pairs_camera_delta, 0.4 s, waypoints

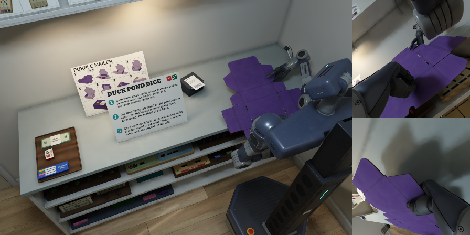R 574 -252 1758, -85 47 -22, -9 28 96, 0, tips 16 41 124, 20 53 126, 4 53 125, -13 51 122, -28 50 110. L 602 28 1648, -11 4 99, 16 99 -2, 0, tips 15 -41 124, 22 -51 125, 5 -50 125, -12 -51 122, -28 -53 110. Base. Camera 1290, -1 -64 -77

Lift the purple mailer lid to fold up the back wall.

R: position x=+0 y=+0 z=+0 rotation rx=-0.1 ry=+0.1 rz=+0.1 thumb thumb_x=+4 thumb_y=+32 thumb_z=-17 index index_x=+0 index_y=-19 index_z=-9 middle middle_x=+1 middle_y=-9 middle_z=-4 ring ring_x=+1 ring_y=-5 ring_z=-3 little little_x=+0 little_y=+0 little_z=+0 | L: position x=-2 y=-11 z=-8 rotation rx=+0.6 ry=+0.2 rz=+0.5 grip=+1 thumb thumb_x=+1 thumb_y=-2 thumb_z=-1 index index_x=+0 index_y=+2 index_z=-1 middle middle_x=+0 middle_y=+1 middle_z=+0 ring ring_x=+0 ring_y=-1 ring_z=+0 little little_x=+0 little_y=+0 little_z=+0 | base forward=+0 left=+0 turn_left=+0.0
